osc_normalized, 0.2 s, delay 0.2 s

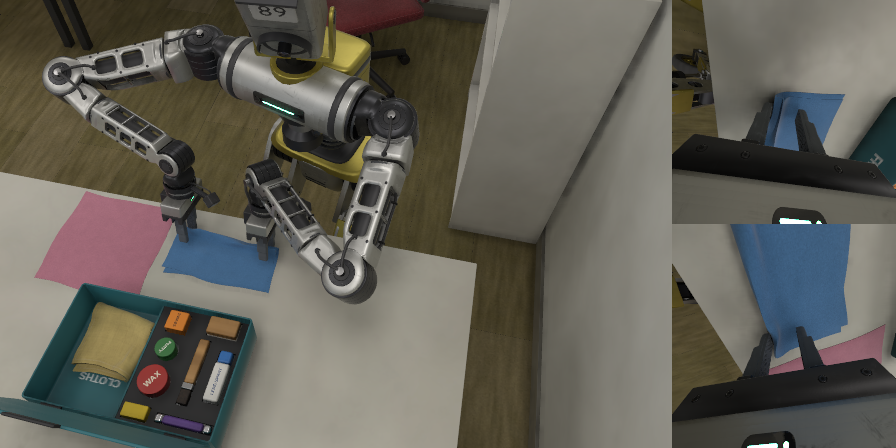R 300 -160 23, 21 6 -98, 94 25 22, 34. L 250 27 24, 22 6 -97, 94 25 23, 34. Base. Camera 775 514 1132, -49 -29 -82, -50 87 0

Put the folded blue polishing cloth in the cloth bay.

[0.036, 0.013, 0.112, 0.000, 0.000, 0.007, -0.13, 0.009, 0.004, 0.039, 0.000, 0.000, 0.000, 0.02, 0.000, 0.000, 0.000]
